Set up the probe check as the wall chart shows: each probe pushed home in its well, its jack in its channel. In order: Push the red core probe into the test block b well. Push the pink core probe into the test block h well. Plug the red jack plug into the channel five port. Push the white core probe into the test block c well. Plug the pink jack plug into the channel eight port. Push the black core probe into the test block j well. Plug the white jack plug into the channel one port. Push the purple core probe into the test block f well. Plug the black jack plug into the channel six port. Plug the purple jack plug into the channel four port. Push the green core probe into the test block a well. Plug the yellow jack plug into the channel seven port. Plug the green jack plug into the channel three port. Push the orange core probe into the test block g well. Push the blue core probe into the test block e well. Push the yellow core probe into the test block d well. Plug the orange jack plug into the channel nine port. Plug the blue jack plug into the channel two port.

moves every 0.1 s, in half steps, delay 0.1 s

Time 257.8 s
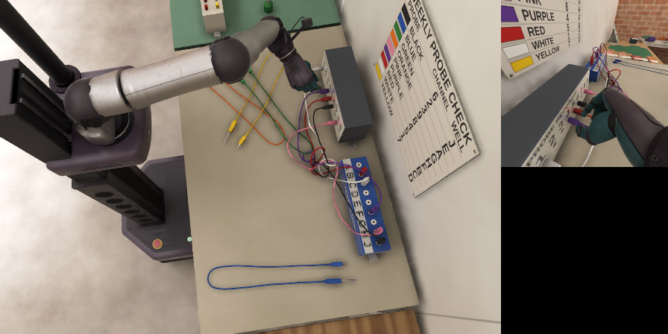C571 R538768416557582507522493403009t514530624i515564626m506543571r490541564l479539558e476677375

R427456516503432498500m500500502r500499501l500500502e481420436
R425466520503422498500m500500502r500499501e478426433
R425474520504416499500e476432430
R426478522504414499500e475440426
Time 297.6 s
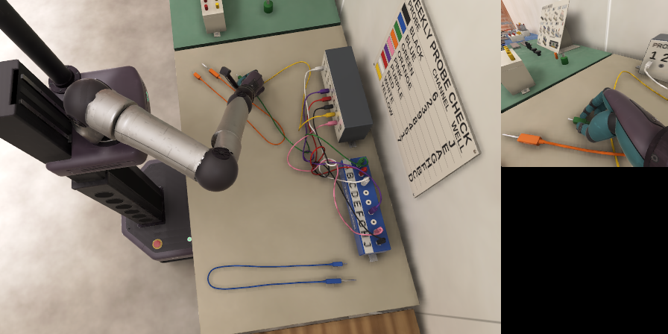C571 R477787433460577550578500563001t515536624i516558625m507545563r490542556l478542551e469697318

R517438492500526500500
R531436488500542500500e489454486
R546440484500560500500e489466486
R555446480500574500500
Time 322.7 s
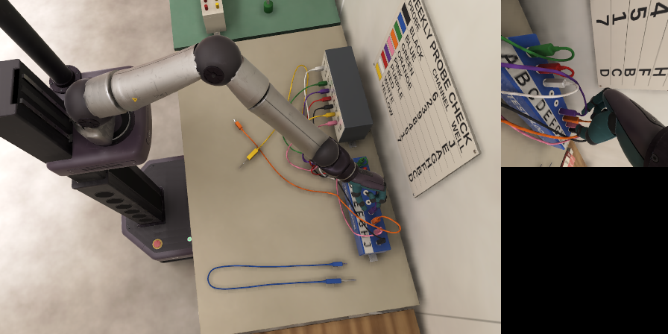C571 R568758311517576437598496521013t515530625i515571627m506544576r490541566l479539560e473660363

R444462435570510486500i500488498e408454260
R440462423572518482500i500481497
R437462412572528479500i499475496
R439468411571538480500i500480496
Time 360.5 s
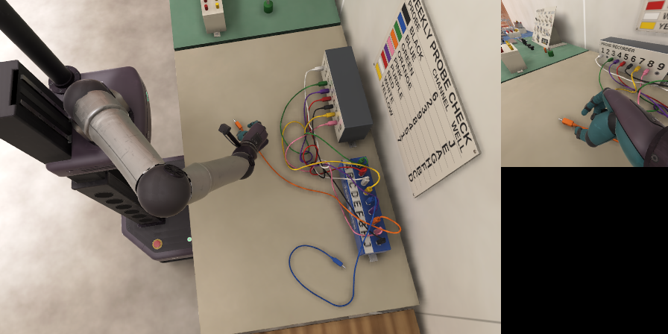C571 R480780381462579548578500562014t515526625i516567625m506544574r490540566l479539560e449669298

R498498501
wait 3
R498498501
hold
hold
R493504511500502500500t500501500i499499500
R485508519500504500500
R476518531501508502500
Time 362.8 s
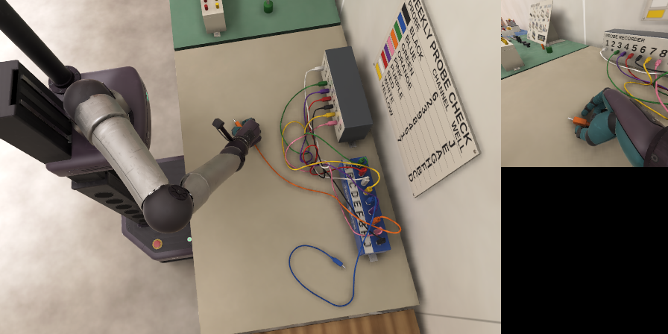C571 R475789389464579550582500558009t515529625i515564626m506543574r490540566l479539560e447683293

Rt500505500i500495500
Rt500505500i500495500
Rt500505500i500495500
Rt500504499i500496499
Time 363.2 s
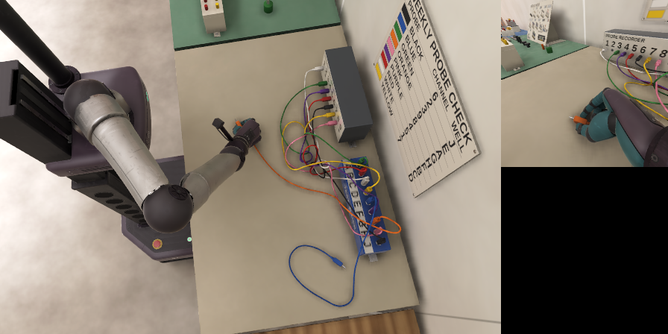C571 R475789389464579550582500558002t515534625i516560626m506543574r490540566l479539560e447683293

Rt501511496i502489496m500500498r500500498l500501498
Rt501518493i503483493m500500497r500500497l500500497
Rt502519492i503482492m500500497
Rt502520493i503481493m500500497r500500497l501500497
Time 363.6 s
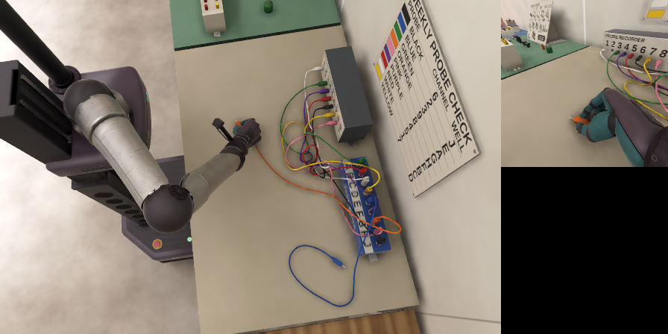C571 R475789389464579550582500558000t515536624i516558625m506544572r490540564l479539558e447683293

Rm500500497r500500497
R497494500m500500497l501501498
R497486500i504481492m500500497r500500497l500500498
R501470502500502500500
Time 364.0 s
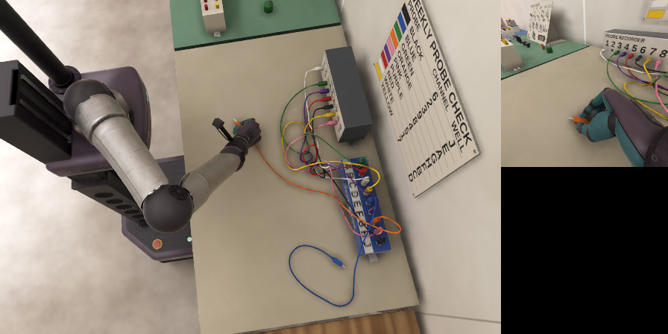C571 R475788389464579550582500558000t515536624i516558626m506544569r490540561l479540555e447683293

R507452502499504498500t503519493m500500497r500501497l500500498
R521434504495512496500
R542420508491524495500t506519493m500500497l500501498
R565416513485538494500m500500497r499501499
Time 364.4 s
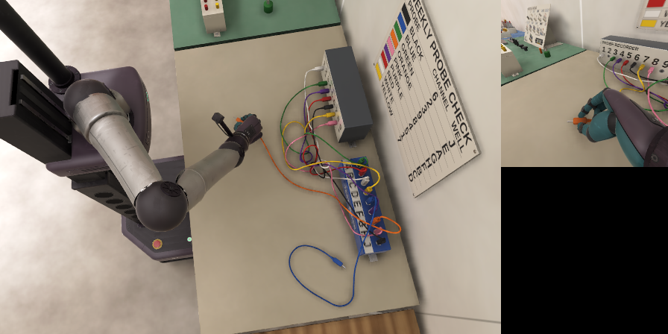C571 R478779389469580550585500553000t513536624i520557626m506544565r491541558l479540552e444675293

R585418512481550495500
R599428507479560496500e482522481
R606438496481566502500t507519493i499481492m500501499r500501499l500501499e499532493
R609450487483572508500e518530507
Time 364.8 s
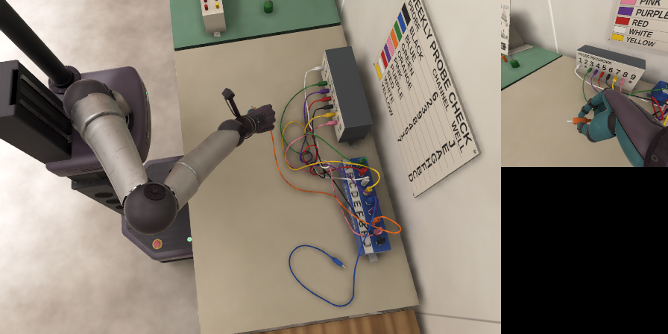C571 R495766390486586548597503523000t514536624i520557626m506544563r490542557l478541551e441675291

R608458479487574513500e533512520
R605466479491574515500e545502536
R601470477497574515500i502482492r500501499e548504539
R593480476501576514500
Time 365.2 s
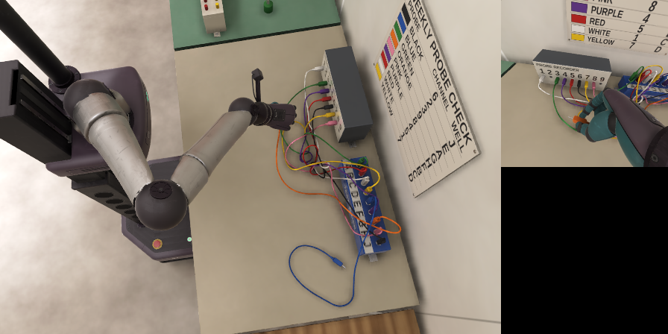C571 R513760387498589546597512481001t517536624i517558626m506545562r490542556l478541551e448676295

R580488476506576511500
R564500475511576504500
R552508475514576499500e532544521
R543512474515578496500e530552519
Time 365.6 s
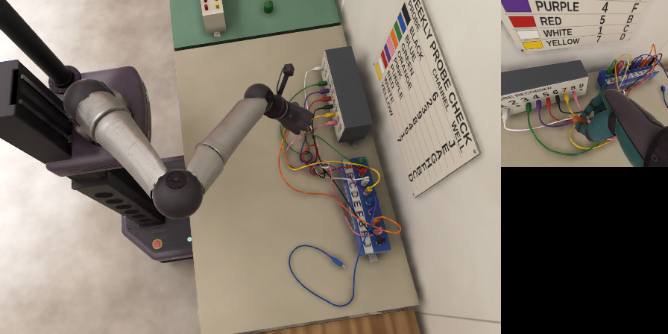C571 R525759383512587548583518446001t518536624i516558625m506545562r490543556l478541551e453678299

R540514477515578493500
R538516478515578491500
R540520479514576489500t501519493i503482493
R539524482511570489500
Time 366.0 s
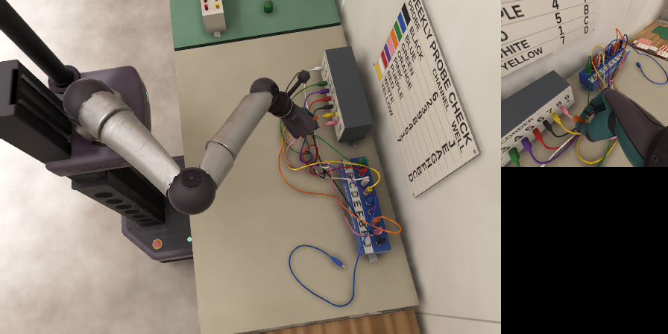C571 R533762379537582545552522418001t518536624i516558625m506545562r490543556l478541551e458686303

R537532486507562489500
R534544491505550491500
R532556495502536493500e531560549
R528560501502524496500
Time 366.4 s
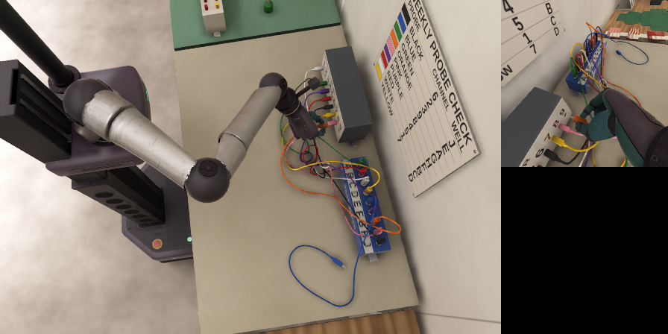C571 R542769376556577532521524405001t518536624i516558625m506545562r490543556l478541551e465696313

R522556503500514500500t500519493
R514542502500508500500
R508526501
R503514500
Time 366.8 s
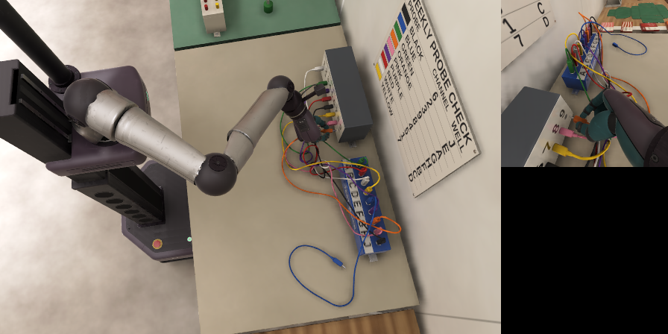C571 R545777376558577528514524404001t517536624i516558625m506545562r490543556l478541551e468702317

hold
hold
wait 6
R499498498500498497500
R503500498501490494500
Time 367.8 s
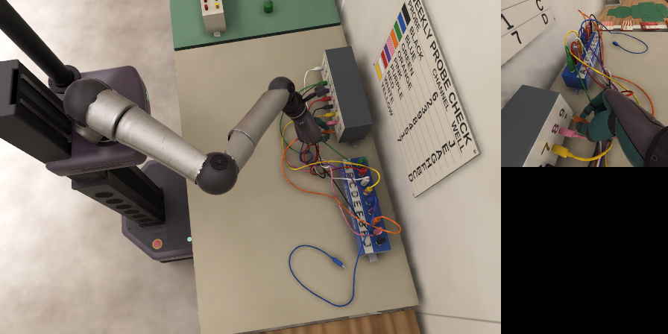C571 R545778376558577528514524404001t517536624i516558625m506545562r490543556l478541551e468703318

R506500498501484492500
R509502498
R510502500
R510502500
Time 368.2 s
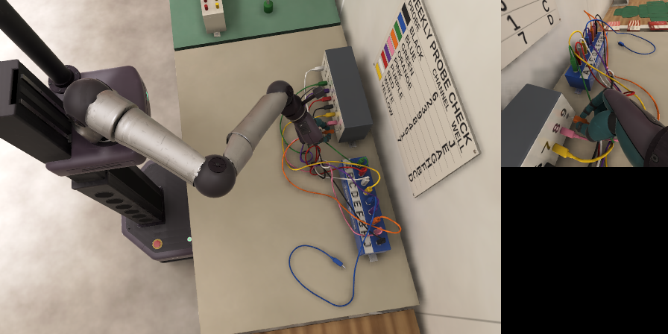C571 R546778376559575532521524405001t517536624i516558625m506545562r490543555l478541551e467702316

R511500504
R508498504
hold
hold
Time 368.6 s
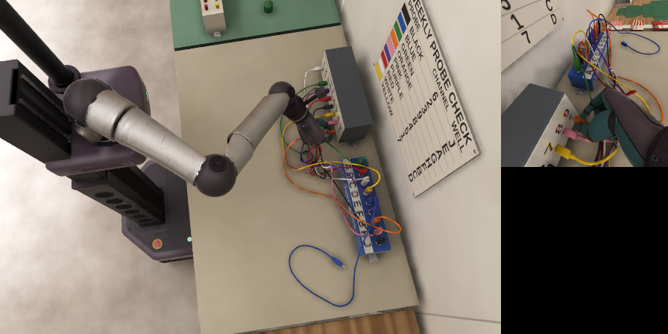C571 R548778377558574532522524405001t516536624i516558625m506545562r490543555l478541551e467702317

hold
R505498504502498499500t502523491i504477490m500500501
R508496507502496499500t504534483i507466482r500500501l500500501
R511496507t504537480i507464479
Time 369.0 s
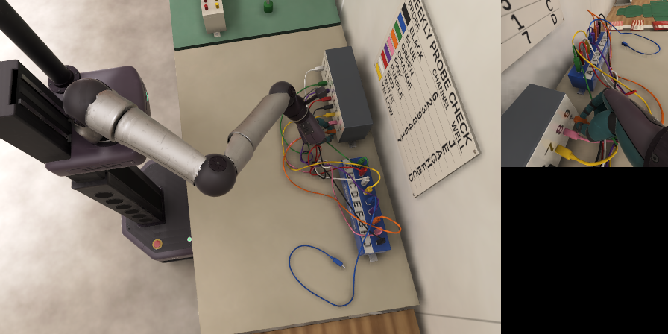C571 R548778377558574533522524406000t516536624i517558626m506545563r490543556l478541551e467702317

R510496510t504537480i506463478
R511496511r499500499
R513498510l500500499
R516498511
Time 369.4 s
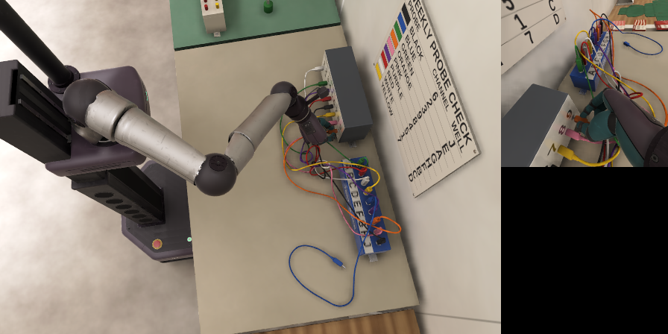C571 R549778377558574533523524406000t515538624i516559626m506545563r490543556l478541551e468702318

R517498509
hold
hold
hold
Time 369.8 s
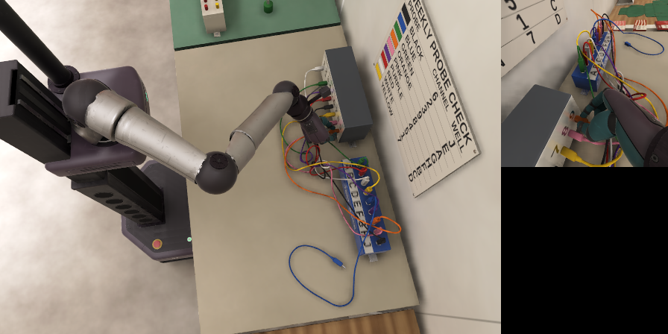C571 R551778377558574533523524406000t515538624i516559626m506545563r489543555l478541551e468702318

Rt505536481i508462478r500501500
R505498506t504531485i507466482m500500501r500500501l501500501
R502498503t502516493i503481492m500500502r500500503l501499503
R501498502t500498500i500499499m500500506r500498508l501498507
R497498500t500492501i499505500m500499509r500498506l501498505
R497498500499498498500t500491501r500499503l500499503
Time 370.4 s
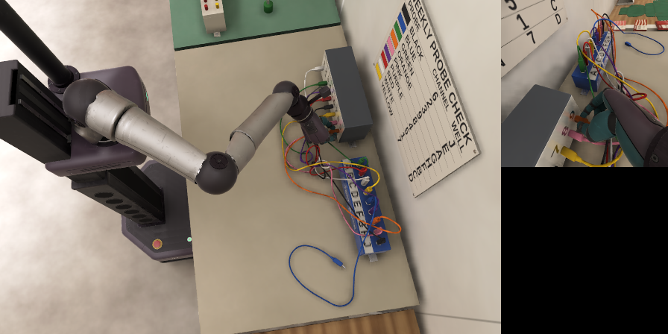C571 R551778377558574533523524406000t515537624i515560625m506545565r490542559l478540554e468702318

R494498499i500504500r500500502l500500502
R492492496t500496500i500501500m500500502
R489486496t500497500m500500502r500500502e494500489
R483472491r500500502l501500502
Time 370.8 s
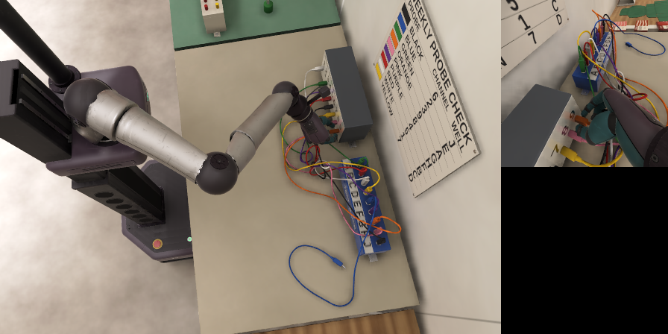C571 R550778377558574533524524406010t515530624i515565626m506544573r490541564l478539558e468702317

R476456486t501500500i500499500
R466436479500504500500t500501500
R454424470497510500500r500499501
R438420457493522501500
